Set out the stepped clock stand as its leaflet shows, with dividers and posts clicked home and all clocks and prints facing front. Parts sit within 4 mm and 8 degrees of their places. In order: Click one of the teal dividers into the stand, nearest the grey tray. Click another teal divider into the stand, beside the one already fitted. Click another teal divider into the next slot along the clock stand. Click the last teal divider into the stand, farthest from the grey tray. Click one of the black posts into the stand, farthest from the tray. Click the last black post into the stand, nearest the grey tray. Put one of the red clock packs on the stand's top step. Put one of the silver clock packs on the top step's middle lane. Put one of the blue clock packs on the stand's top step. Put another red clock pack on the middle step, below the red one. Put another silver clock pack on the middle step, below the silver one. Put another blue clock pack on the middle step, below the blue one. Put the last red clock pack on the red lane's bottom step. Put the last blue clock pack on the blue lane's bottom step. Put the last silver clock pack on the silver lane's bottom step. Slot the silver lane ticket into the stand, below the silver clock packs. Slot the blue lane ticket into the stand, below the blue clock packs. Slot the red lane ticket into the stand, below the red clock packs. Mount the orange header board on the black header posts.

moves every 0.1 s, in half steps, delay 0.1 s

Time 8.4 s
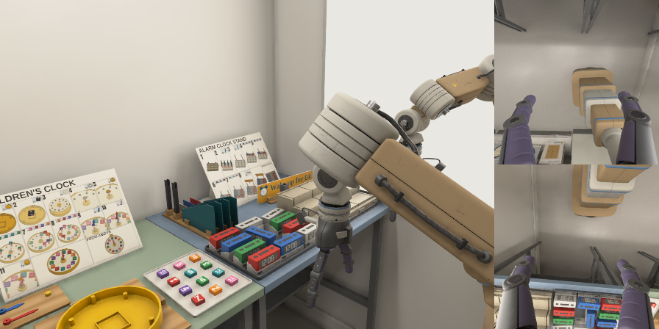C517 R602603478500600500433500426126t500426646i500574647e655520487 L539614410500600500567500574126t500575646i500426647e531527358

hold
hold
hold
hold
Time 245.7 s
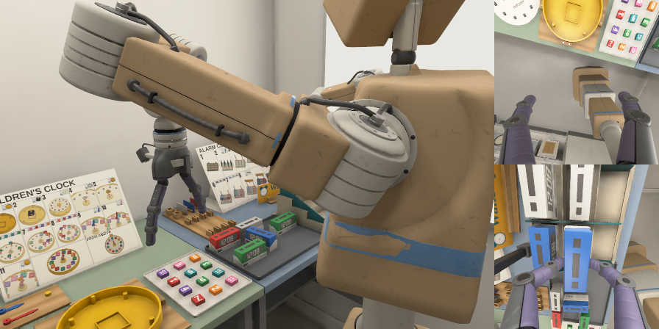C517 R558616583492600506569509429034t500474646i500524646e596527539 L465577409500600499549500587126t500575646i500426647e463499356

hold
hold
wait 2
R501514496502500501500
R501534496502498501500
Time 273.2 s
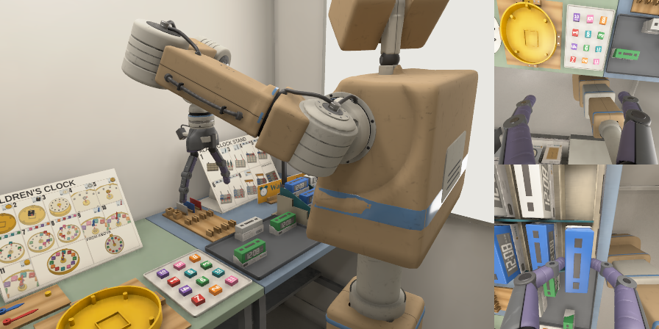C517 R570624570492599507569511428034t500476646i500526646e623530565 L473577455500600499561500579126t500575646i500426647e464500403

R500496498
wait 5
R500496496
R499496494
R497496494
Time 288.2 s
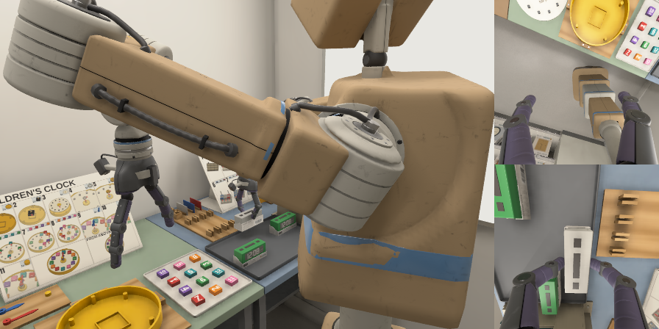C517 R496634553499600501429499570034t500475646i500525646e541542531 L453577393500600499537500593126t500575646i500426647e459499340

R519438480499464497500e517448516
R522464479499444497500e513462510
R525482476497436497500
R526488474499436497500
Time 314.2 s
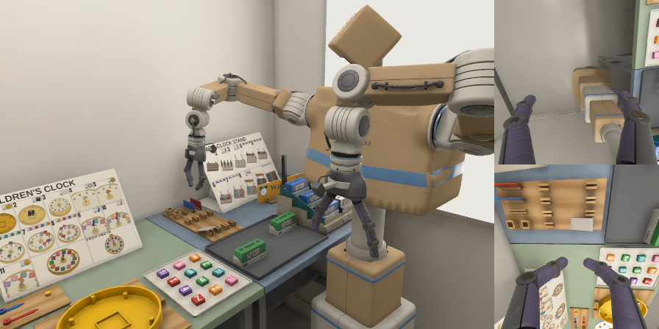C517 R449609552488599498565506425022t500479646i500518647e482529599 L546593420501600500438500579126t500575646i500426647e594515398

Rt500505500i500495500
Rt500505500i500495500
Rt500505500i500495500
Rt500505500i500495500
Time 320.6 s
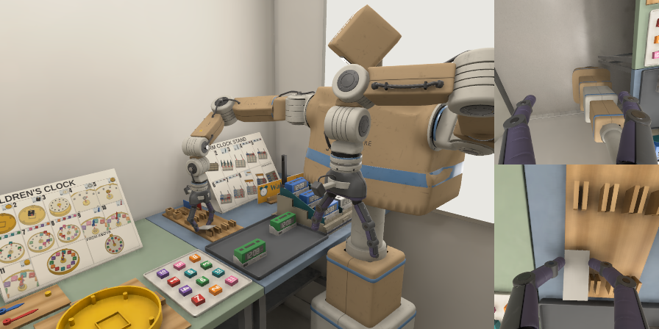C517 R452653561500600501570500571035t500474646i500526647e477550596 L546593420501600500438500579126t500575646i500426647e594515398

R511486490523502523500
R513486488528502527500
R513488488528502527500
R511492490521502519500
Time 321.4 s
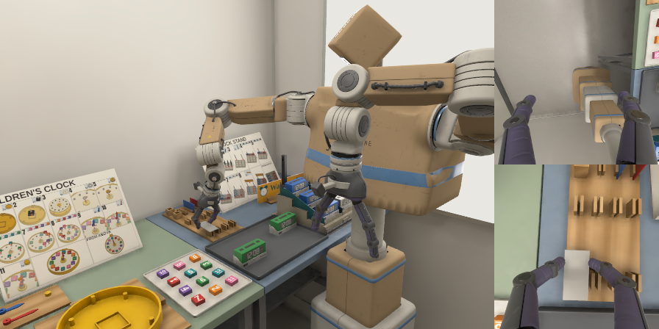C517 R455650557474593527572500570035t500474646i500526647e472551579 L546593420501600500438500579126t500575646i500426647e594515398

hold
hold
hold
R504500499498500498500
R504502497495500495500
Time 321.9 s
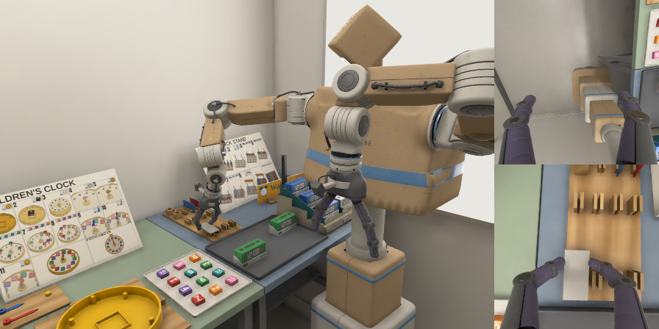C517 R455650557474593527572500570035t500474646i500526647e472551578 L546593420500600500438500579126t500575646i500426647e594515398

R504504497495500495500
R504504497495500495500
hold
hold
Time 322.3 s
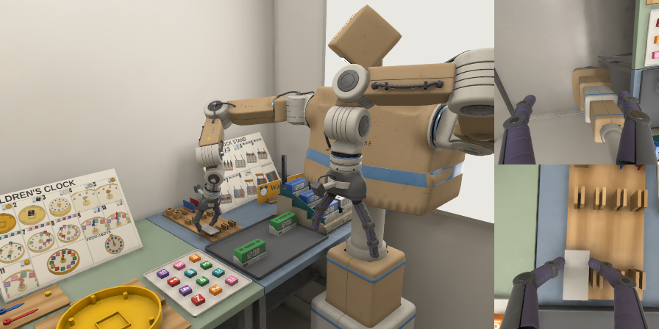C517 R455652556478595524572499569035t500474646i500526647e472551580 L546593420501600500438500579126t500575646i500426647e594515398

hold
Rt500504499i500494499
Rt500499500i500499500
Rt500498500i500502500
Rt500496500i500504500
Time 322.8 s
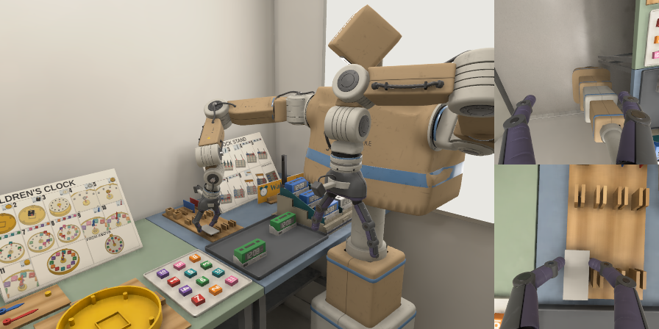C517 R455652556478595524572499570036t500473646i500526647e472551580 L546593420500600500438500579126t500575646i500426647e594515398

Rt500495500i500506500
hold
Rt500498500i500502500
hold
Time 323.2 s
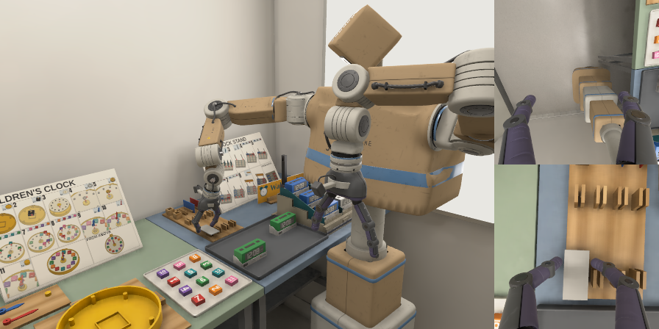C517 R455652556478595524572499570046t500468646i500531647e472551580 L546593420501600500438500579126t500575646i500426647e594515398

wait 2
R502486502
R504476501
R504472499
R504474499
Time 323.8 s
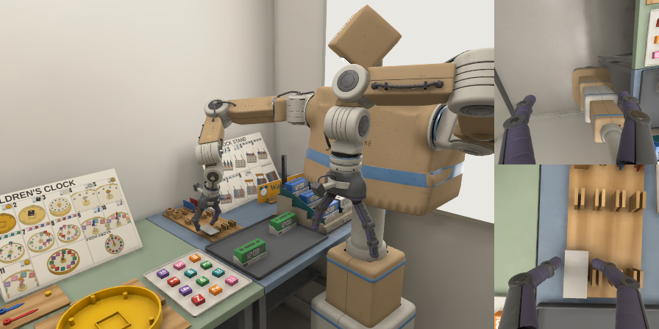C517 R455649556478595523572499570047t500468646i500532647e472550582 L546593420501600500438500579126t500575646i500426647e594515398

R502482500
hold
hold
hold
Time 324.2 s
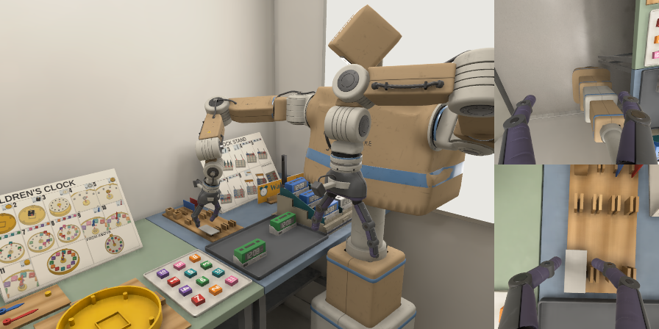C517 R455646557478595524572499570047t500468646i500532647e472549582 L546593420501600500438500579126t500575646i500426647e594515398

R508482497500502500500t500495500i500505500
R513468494496506501500t500483500i500517500
R512474496482522500500t500479500i500521500e509484535
R508488501466538501500i500517499
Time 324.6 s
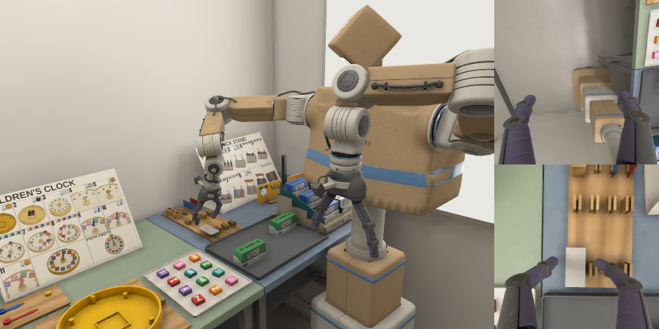C517 R456643556479595521575501567066t500458647i500540648e473547583 L546593420501600500438500579126t500575646i500426647e594515398

R507496505462546501500
R507498505460548501500
R506498503460546501500
R506498501460546501500
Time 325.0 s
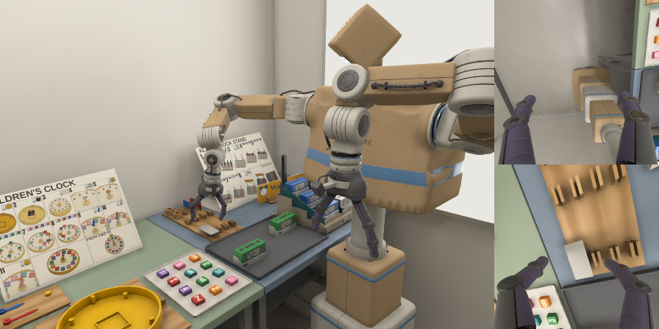C517 R457643556482598497594518530090t500446646i500553647e482548603 L546593420501600500438500579126t500575646i500426647e594515398

R508498501460544501500
R510500503460544501500
R510500503460544501500
R510500503460546501500
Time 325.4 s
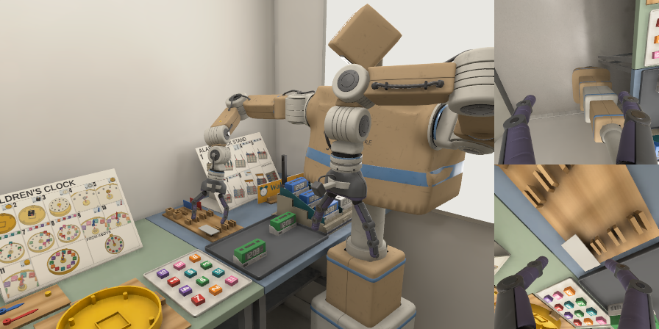C517 R459643556477594476597522491090t500446646i500553646e493550617 L546593420500600500438500579126t500575646i500426647e594515398

R510502503460546501500e556508545
R510504503460546501500e549508538
R510502501460544501500e534496526
R512502500462542501500e516488512
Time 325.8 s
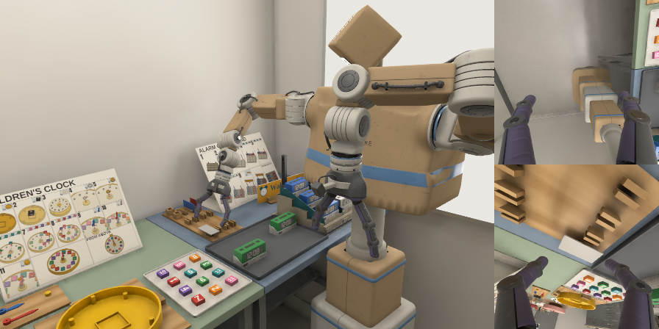C517 R460644556466586462589516458090t500446646i500553646e502551624 L546593420500600500438500579126t500575646i500426647e594516398

R510502501466538503500e503490504
R508500501470532502500e494498497
R508500501476526501500e489502493
R508500501484518502500e485502492
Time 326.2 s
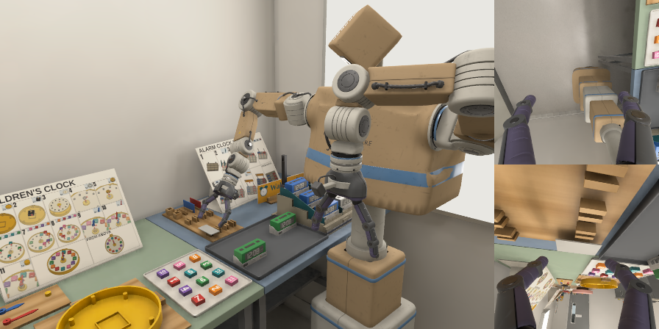C517 R461644556454575453574503433090t500446646i500553646e504549625 L546593420501600500438500579126t500575646i500426647e594516398

R506498501492510501500
hold
hold
hold
hold
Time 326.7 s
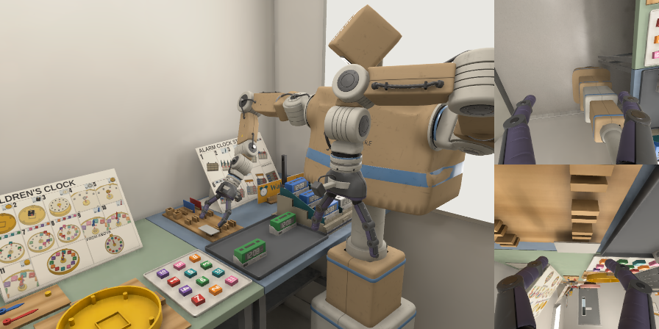C517 R461644556451573452569500428090t500446646i500553646e502549624 L546593420501600500438500579126t500575646i500426647e594515398

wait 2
R502510498500500502500
R502522498
R502524498
R504518499
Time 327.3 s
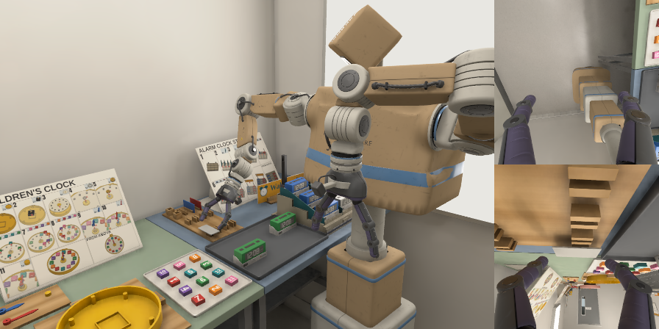C517 R461649556450573452569500428090t500446646i500553646e499551622 L546593420500600500438500579126t500575646i500426647e594515398

R504512499
R504510499
R504510499
R502508500
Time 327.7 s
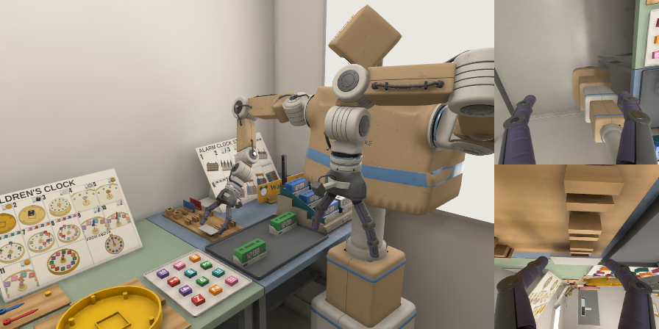C517 R461651555450572452569500428090t500446646i500553646e497553620 L546593420500600500438500579126t500575646i500426647e594515398

hold
hold
hold
Rt500507500i500495500
hold
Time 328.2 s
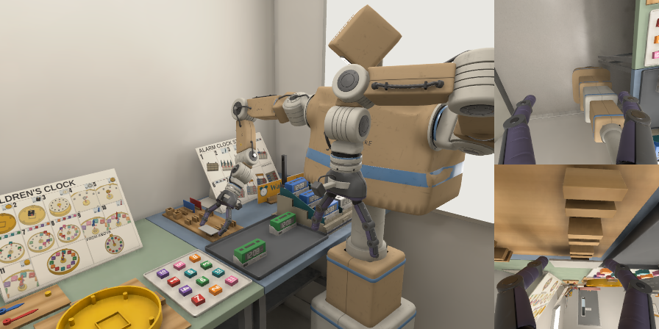C517 R461652555450572452569500428090t500446646i500553646e496554619 L546593420500600500438500579126t500575646i500426647e594515398

Ri500495500
Rt500501500i500495500
Ri500495500
Rt500495500i500495500
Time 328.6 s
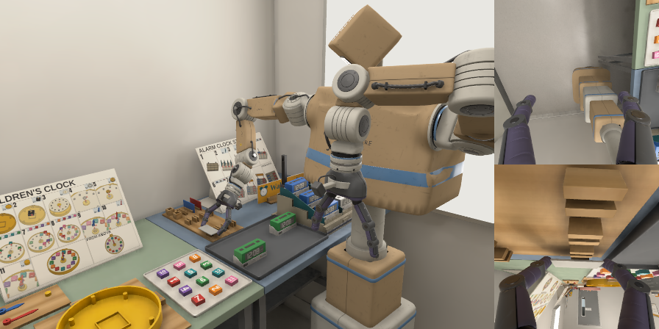C517 R461652555450572452569500428079t500452646i500547646e496554619 L546593420501600500438500579126t500575646i500426647e594515398

Rt500499500i500497500
Rt500505500i500493500
Rt500511499i500487499
hold
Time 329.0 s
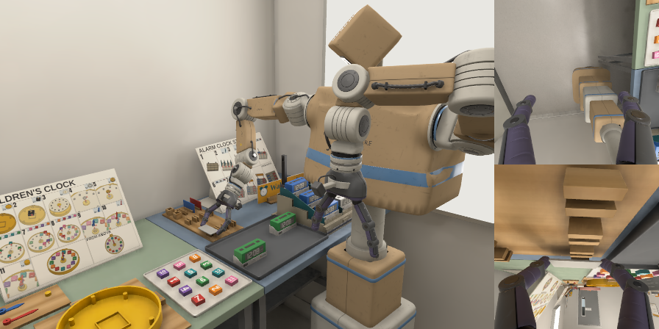C517 R461652555450572452569500428077t500451646i500545646e496554619 L546593420501600500438500579126t500575646i500426647e594515398

Ri500486499
Rt500508500
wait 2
R504486499
R504472499
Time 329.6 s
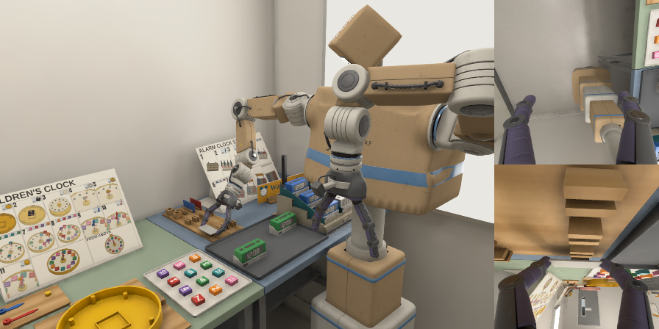C517 R461652555450573452569500428075t500452646i500544646e497553620 L546593420501600500438500579126t500575646i500426647e594515398

R504460499
R502450500498502500500
R502448500491512493500
R502452500484522484500
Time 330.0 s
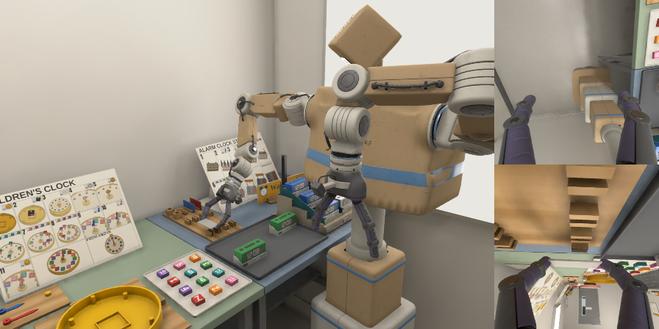C517 R461643555450572452568499427075t500452646i500544646e503548625 L546593420501600500438500579126t500575646i500426647e594515398

R502470500475534477500
R500486498470544472500
R500494498468546470500
R502496500468546470500
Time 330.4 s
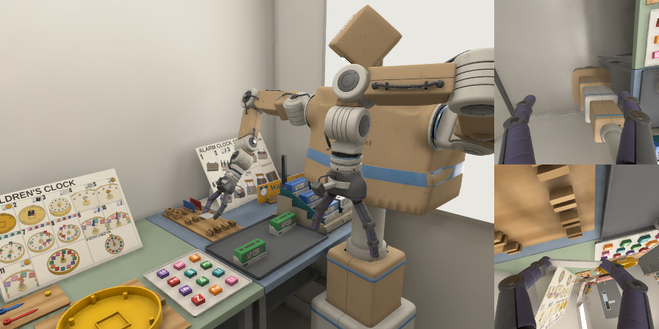C517 R461638555450572452543473414075t500452646i500544646e505546626 L546593420501600500438500579126t500575646i500426647e594515398

R504498499467548468500
R502498498465548468500
R502496498468548470500
R502496500467548468500
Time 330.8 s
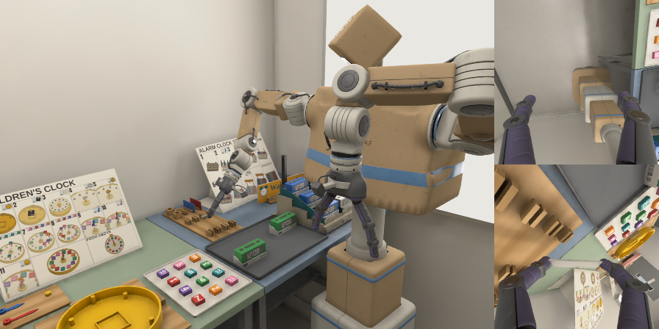C517 R461639555450572452508449415075t500452646i500544646e505546626 L546593420501600500438500579126t500575646i500426647e594515398

R502496498467546468500
R502498498468548470500
R502498500468546470500
R504496499468546470500
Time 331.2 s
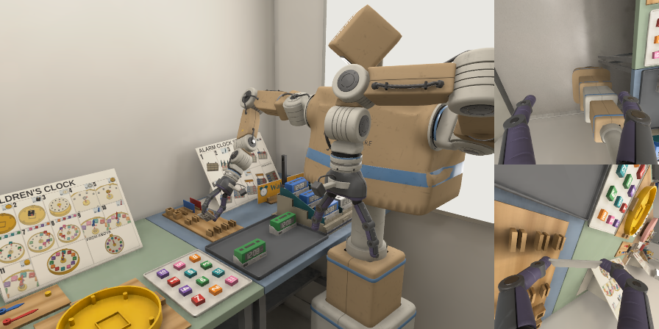C517 R460638555450572453465433434075t500452646i500544646e505546626 L546593420500600500438500579126t500575646i500426647e594515398

R502496498468548470500
R502496498468548470500
R502496498465548468500
R502498500467546468500
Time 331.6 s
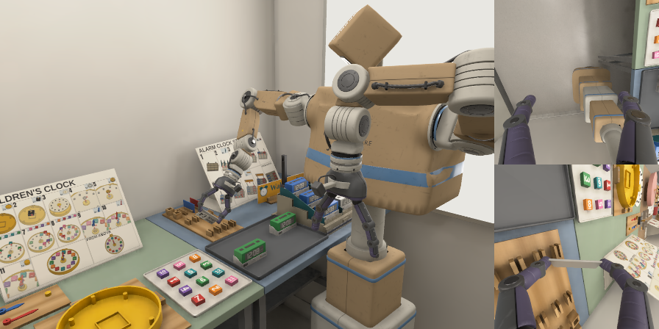C517 R460638555450572453429434476075t500452646i500544646e505546626 L546593420501600500438500579126t500575646i500426647e594515398

R502498500468546470500
R504498497468546470500
R504500497466546470500
R503502496464546471500
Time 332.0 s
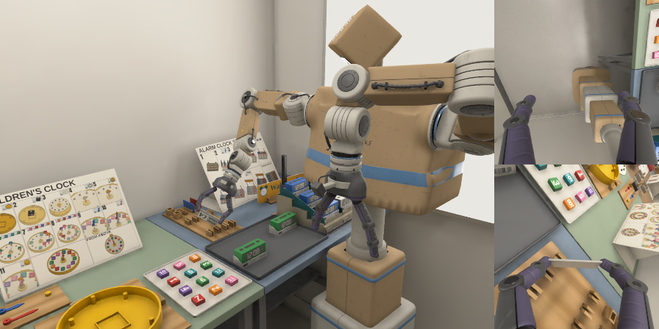C517 R460639554450572452415449513075t500452646i500544646e505546626 L546593420501600500438500579126t500575646i500426647e594515398

R503504496464546473500
R506504497466546472500
R506504497468542474500
R504504497471536478500
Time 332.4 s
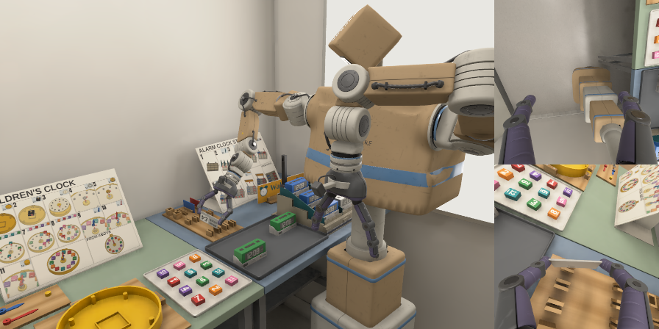C517 R460640553449570451418477552075t500452646i500544646e503548625 L546593420501600500438500579126t500575646i500426647e594515398

R504504497478528485500
R504504497487518490500
R504510499493510495500
R504514499
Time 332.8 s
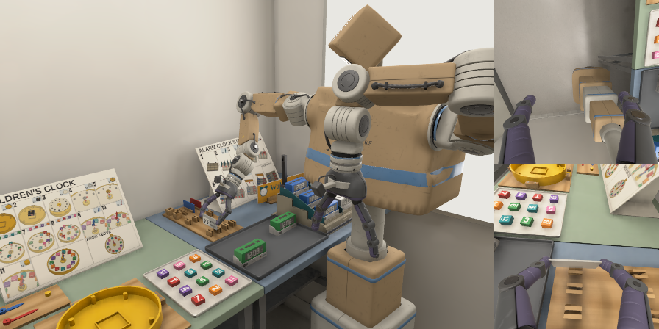C517 R460641553448569450430498571075t500452646i500544646e501549624 L546593420500600500438500579126t500575646i500426647e594515398

R504508499
R504502499
hold
hold
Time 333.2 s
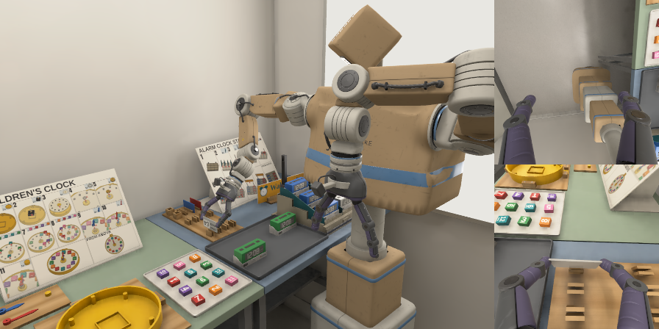C517 R461644553447569450431499572075t500452646i500544646e499551622 L546593420501600500438500579126t500575646i500426647e594515398

hold
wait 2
R502498500500498498500
R500500502499498496500
R500502502497498496500
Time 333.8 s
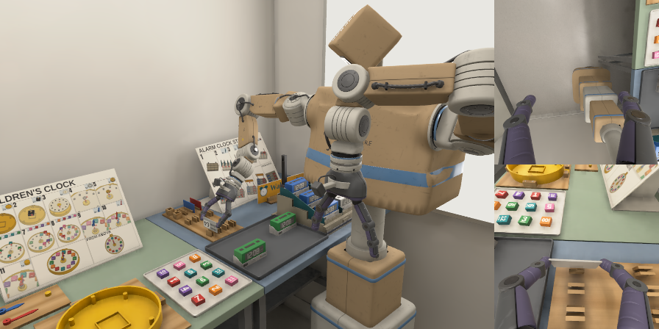C517 R460644553449569450430500572075t500452646i500544646e499551622 L546593420500600500438500579126t500575646i500426647e594515398

R502504500
R504506499
R504506499
R502506500
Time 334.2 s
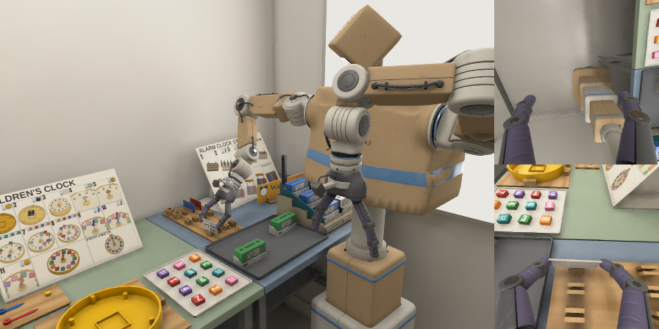C517 R460646553450569449430502571075t500452646i500544646e498551622 L546593420501600500438500579126t500575646i500426647e594515398

R502506500
R504506499
R504508499
R502508500
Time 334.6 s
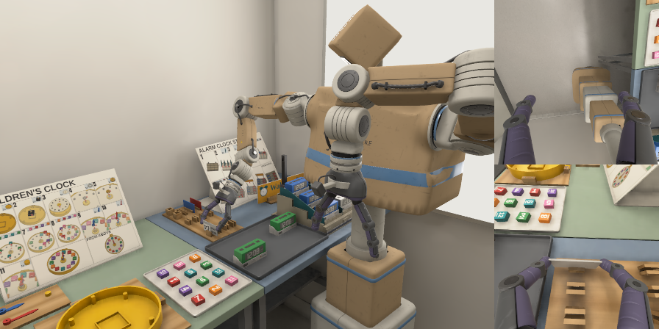C517 R460648553450569449430502571075t500452646i500544646e497552621 L546593420500600500438500579126t500575646i500426647e594515398

R502506500
R504504499
hold
hold
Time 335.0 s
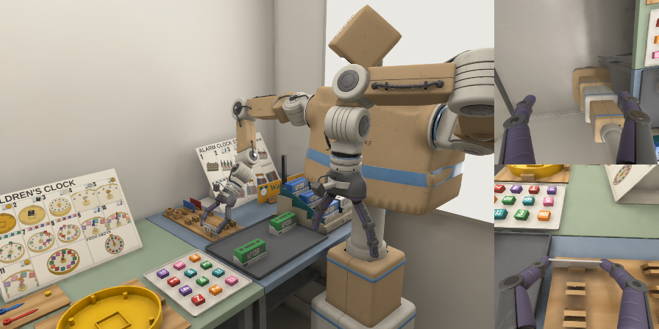C517 R460650553450569449430502571075t500452646i500544646e496554619 L546593420501600500438500579126t500575646i500426647e594515398

hold
Rt500505500i500493500
R502498500t500501500i500500501
Rt500498500i500502500
Rt500495500i500504500
Rt500493500i500508499
Rt500495500
Rt500499500i500505500
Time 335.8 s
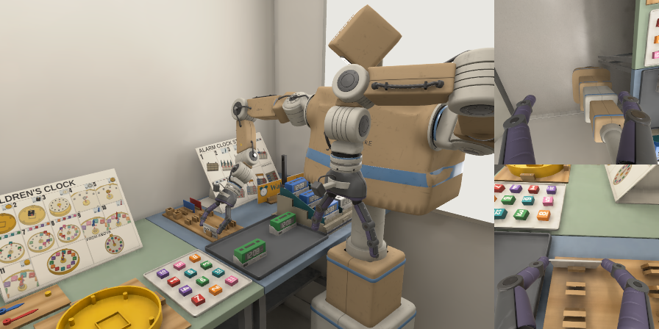C517 R460650553450569449430502571084t500447646i500548647e496554619 L546593420501600500438500579126t500575646i500426647e594515398

hold
Rt500502500
hold
Ri500499500
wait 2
R504484499
R504472499
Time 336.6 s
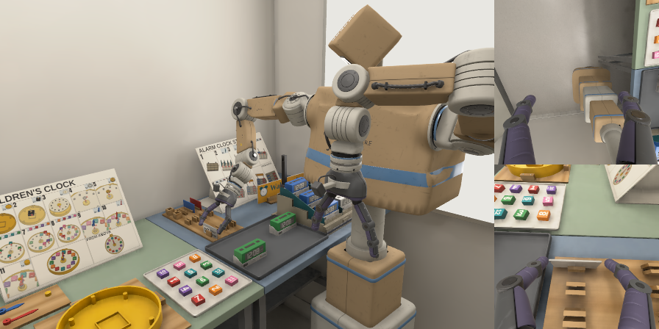C517 R460649553449569449430502571089t500447646i500553647e497553620 L546593420501600500438500579126t500575646i500426647e594515398

R504468499504498501500
R502468500508492503500
R504470497519482506500
R503470496530470510500
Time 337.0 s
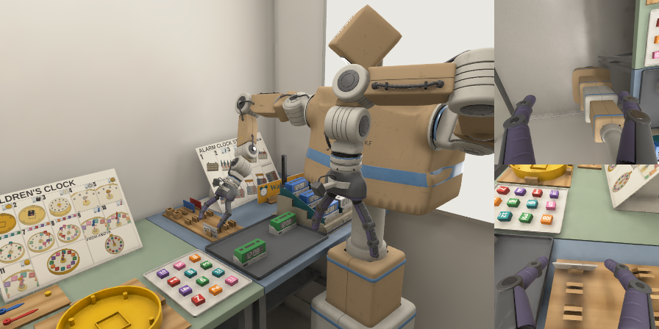C517 R461644553451571450427497568089t500447646i500553647e500550623 L546593420501600500438500579126t500575646i500426647e594515398

R503472496538462511500
R504478497540456511500
R502486500540452509500
R500492498539452507500
